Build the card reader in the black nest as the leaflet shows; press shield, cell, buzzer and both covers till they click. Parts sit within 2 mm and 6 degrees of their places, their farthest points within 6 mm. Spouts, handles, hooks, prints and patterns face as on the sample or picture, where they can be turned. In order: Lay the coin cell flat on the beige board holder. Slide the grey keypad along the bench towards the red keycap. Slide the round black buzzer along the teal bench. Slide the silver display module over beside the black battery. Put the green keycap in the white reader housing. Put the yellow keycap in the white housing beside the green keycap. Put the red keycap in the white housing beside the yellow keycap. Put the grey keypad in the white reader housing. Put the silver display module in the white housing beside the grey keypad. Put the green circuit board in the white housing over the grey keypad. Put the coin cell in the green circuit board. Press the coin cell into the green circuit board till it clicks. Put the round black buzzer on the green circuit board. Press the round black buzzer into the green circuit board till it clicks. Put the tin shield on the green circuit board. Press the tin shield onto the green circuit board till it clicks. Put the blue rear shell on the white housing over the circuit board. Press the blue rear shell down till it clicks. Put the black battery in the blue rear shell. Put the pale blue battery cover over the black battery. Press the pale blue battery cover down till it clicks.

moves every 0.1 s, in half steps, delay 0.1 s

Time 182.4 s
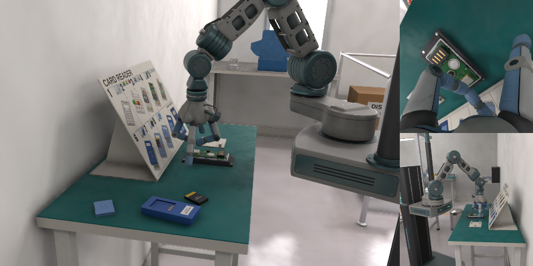C519 R500599506502600507401500517000t500493628i621500641m500509628r380500642e548483513

R502480491t500461528i502500498m500540528r497500497
R503480481t500440528i503500497m500563528r496500496
R505484473t500444517i503500497m500556518
R506490465m500538505
R506492463t500485500
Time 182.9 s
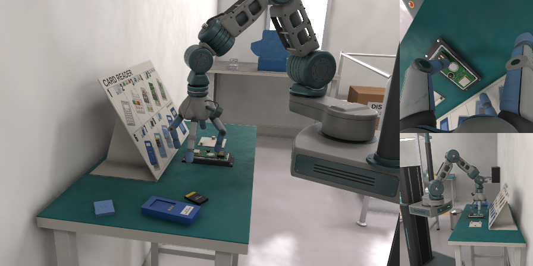C519 R500594501501600507401500517113t500433658i623500639m500565658r377500638e551481512

R509494452499502502500t500495499
R512496437497504500500
R516496411497508500500
R517498388497510500500
R510498372497510500500
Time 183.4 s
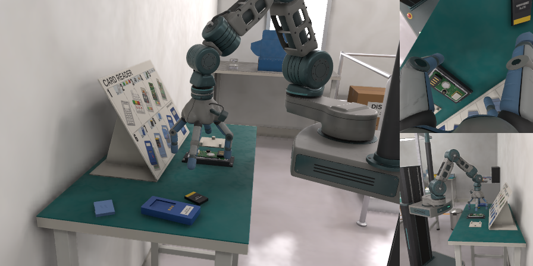C519 R503593483501600505402500521132t500424657i624500638m500576658r376500638e551480505

R498498364494510500500
R478500363494512500500
R462500365496512502500
R447500371496510502500e453536423
R438500379496510502500e450544426
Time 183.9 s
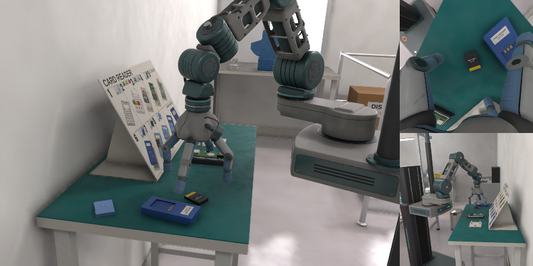C519 R499593447501600503405500531133t500424657i624500638m500576658r376500638e543484487

R442506395496508502500
R452510414
R469516447
R484518476
R494512495
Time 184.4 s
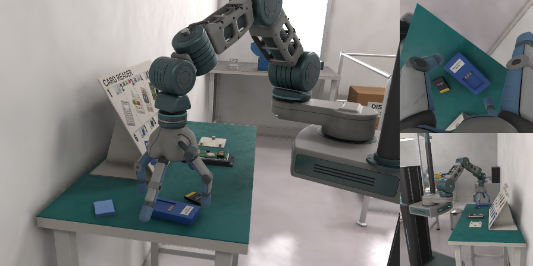C519 R487595425501600501406500535133t500424657i624500638m500576657r376500638e532494469

R497506500
hold
hold
R502498501
hold
hold
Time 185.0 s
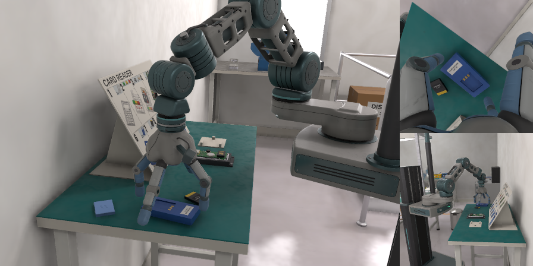C519 R486597425500600500406500535133t500424657i624500638m500576657r376500638e531495468

hold
R500514500
R500526500
R500526500499500502500
R500518500
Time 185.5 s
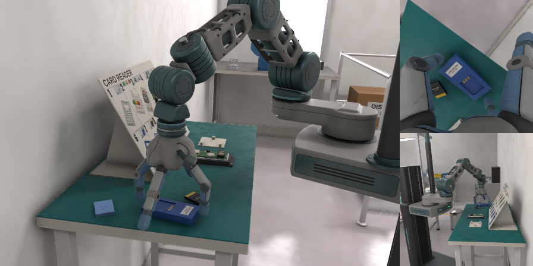C519 R486600425500600500406500535133t500424657i624500638m500576657r376500638e530496468

R502510501
hold
R500500500
hold
Rt500506500m500495500
hold
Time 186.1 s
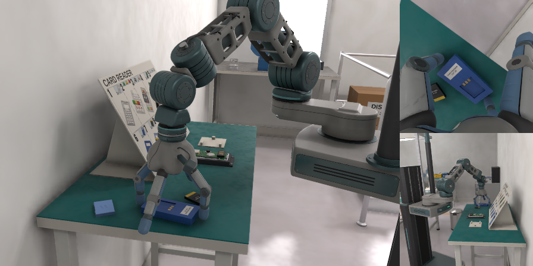C519 R486602425500600500406500535132t500424657i624500638m500576657r376500638e530497467

Rt500506500m500495500
Rt500506500m500495500
Rt500506500m500495500
Rt500506500m500495500
Rt500503500r501500501
Rt500503501i497500503m500494501r504500503
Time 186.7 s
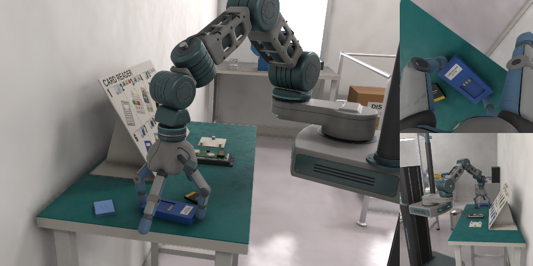C519 R486602425500600500406500535118t500433657i624500638m500570657r376500638e530497467

Ri495500504r505500504
Ri495500505r505500505
Ri496500504
Ri494500504r504500504
Ri497500502r504500503
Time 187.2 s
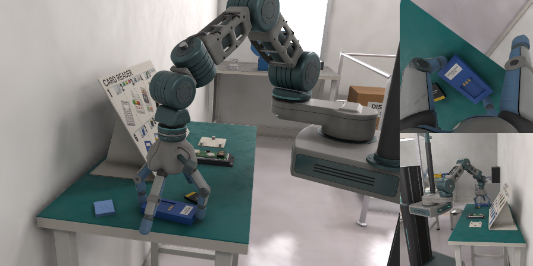C519 R486602425500600500406500535118t500433658i618500644m500570658r382500643e530497467

R502498501i498500502r501500501
R502486507i496500503
R507474516500498500500r501500501
R519472537500486500500i498500501r501500500
R530476554501470498500i499500501
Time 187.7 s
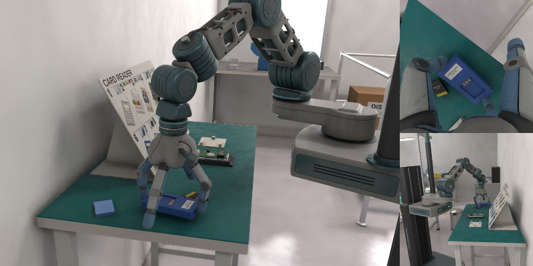C519 R487598427499600500406500534118t500433658i613500647m500570658r384500645e531495469

R533482563501446498500
R532486561500422500500
R530490560500410500500i502500499r499500499
R529492559501408498500i504500497
R529494556501408498500
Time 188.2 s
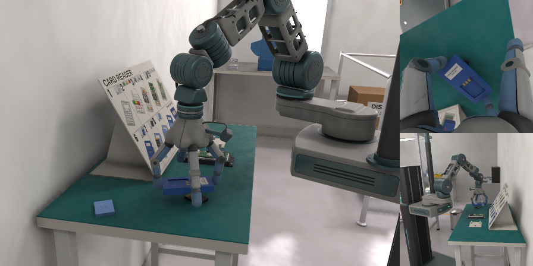C519 R496594443499600499404499472118t500433658i613500647m500570658r384500645e539487481

R526494556501408498500
R524494558501408498500e527490542
R523494559501408498500
R523494559501408498500
R519494558501408498500
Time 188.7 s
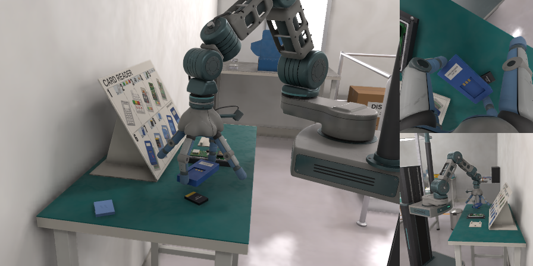C519 R502593459500600500458500409118t500433658i616500645m500570658r383500644e546483493

R516494558500408500500
R516492561500408500500
R515492563501408498500
R513494561503408500500
R511494562500408500500
